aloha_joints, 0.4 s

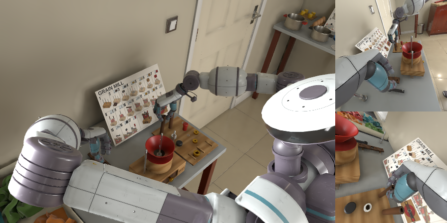R joints 89 57 -83 90 92 -44 -24, 763 -288 890, 0 -1 -100, 65 76 0, 9, tips 22 41 152, 33 72 154, 9 70 154. L joints 139 41 -145 97 -17 35 123, 680 161 1004, -26 -14 -95, -47 88 0, 24, tips 21 -35 153, 30 -80 155, 6 -80 154. Torso joints 497. Base. Camera -22 675 1992, 47 -59 -65, -72 -69 11
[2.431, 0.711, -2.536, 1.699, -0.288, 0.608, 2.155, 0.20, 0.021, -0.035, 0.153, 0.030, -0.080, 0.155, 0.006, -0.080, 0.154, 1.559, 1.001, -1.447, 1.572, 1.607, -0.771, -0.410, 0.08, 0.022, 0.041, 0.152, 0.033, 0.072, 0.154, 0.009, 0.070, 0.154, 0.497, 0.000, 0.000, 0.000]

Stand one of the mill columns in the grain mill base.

[2.431, 0.711, -2.536, 1.699, -0.289, 0.608, 2.155, 0.21, 0.021, -0.035, 0.153, 0.029, -0.080, 0.155, 0.006, -0.081, 0.154, 1.563, 1.003, -1.445, 1.576, 1.607, -0.776, -0.407, 0.00, 0.024, 0.060, 0.147, 0.032, 0.063, 0.152, 0.009, 0.061, 0.151, 0.497, 0.000, 0.000, 0.000]
